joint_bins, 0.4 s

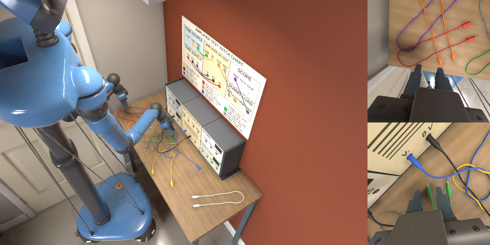R joints -32 9 83 -22 -83 68, 499 -47 67, 32 -23 -92, -56 -83 0, 30. L joints 12 -22 132 2 -102 -12, 315 258 151, 14 0 -99, -1 -100 0, 30. Torso joints 827. Base. Camera 19 -981 1318, 35 57 -74, 85 -52 0

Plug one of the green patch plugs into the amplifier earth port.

128 127 124 128 134 130 81 128 128 128 128 128 128 82 128 128 128 128
